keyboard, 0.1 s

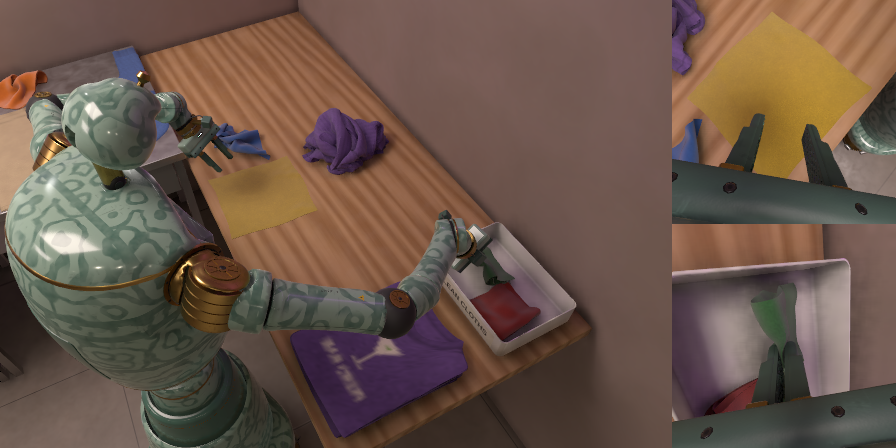R 325 1101 807, 50 81 31, 68 -59 44, 4. L -354 1043 1116, 54 83 -13, -55 23 -80, 40. Base. Camera 1984, -3 77 64, 100 3 0

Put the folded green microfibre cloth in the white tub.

R> a3 f4 s2 k1 j1 x4
